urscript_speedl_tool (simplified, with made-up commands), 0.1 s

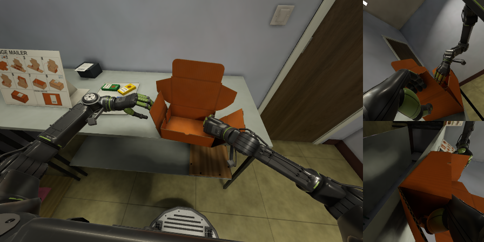R 148 487 406, 20 53 82, -97 -1 24, 0, tips 15 39 124, 22 51 125, 4 51 125, -13 50 121, -28 48 109. L -145 409 402, 73 68 3, -68 73 -4, 37, tips 15 -21 124, 21 -73 126, 4 -73 125, -13 -74 121, -27 -76 110. Base. Head 6 49. Camera 1350, 0 75 66, 100 0 0

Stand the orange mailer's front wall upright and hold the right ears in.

right: speedl(in_tool([0.000, 0.000, 0.000, 0.00, 0.00, 0.00]), a=5)
right: rq_move(255)
right: set_thumb([-0.006, -0.009, 0.010])
right: set_index([0.000, 0.000, 0.000])
right: set_middle([0.000, 0.000, 0.000])
right: set_ring([0.000, 0.000, 0.000])
right: set_little([-0.004, -0.013, -0.007])
left: speedl(in_tool([0.000, 0.000, 0.000, 0.00, 0.00, 0.00]), a=5)
left: rq_move(155)
left: set_thumb([0.000, 0.000, 0.000])
left: set_index([0.000, 0.000, 0.000])
left: set_middle([0.000, 0.000, 0.000])
left: set_ring([0.000, 0.000, 0.000])
left: set_little([0.000, 0.000, 0.000])
set_base([0.000, 0.000, 0.00])
set_head([0.00, 0.00])
